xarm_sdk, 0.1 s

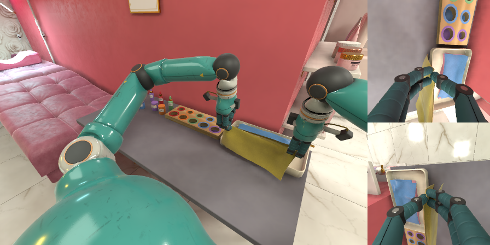R 517 -188 147, 28 0 -96, -96 0 -28, 0, tips 0 -10 146, 12 3 146, -12 3 147. L 516 34 146, 27 -1 -96, 96 -1 27, 0, tips 0 12 145, 12 0 146, -12 -1 145. Base. Camera 16 -157 503, 65 52 -55, 61 -79 -2
right.set_servo_cartesian([517.3, -187.6, 146.8, -163.8, -0.1, -90.3])
right.set_gripper_position(0)
right.move_thumb(0.0, -9.7, 145.7)
right.move_index(11.5, 3.2, 145.7)
right.move_middle(-11.5, 3.0, 147.2)
left.set_servo_cartesian([516.0, 34.3, 146.2, 164.1, 0.3, 89.5])
left.set_gripper_position(0)
left.move_thumb(0.0, 12.0, 144.9)
left.move_index(11.5, -0.4, 146.3)
left.move_middle(-11.5, -0.9, 145.3)
base.move(0.0, 0.0, 0.0)

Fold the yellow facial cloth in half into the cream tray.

right.set_servo_cartesian([535.8, -187.5, 135.8, -163.7, 0.0, -90.4])
right.set_gripper_position(2)
right.move_thumb(0.0, 5.7, 138.8)
right.move_index(11.5, -5.6, 141.7)
right.move_middle(-11.5, -9.3, 141.1)
left.set_servo_cartesian([534.4, 35.4, 134.5, 163.7, 0.2, 89.5])
left.move_thumb(0.0, 0.3, 139.8)
left.move_index(11.5, 9.3, 141.4)
left.move_middle(-11.5, 5.9, 142.2)
base.move(0.0, 0.1, 0.0)
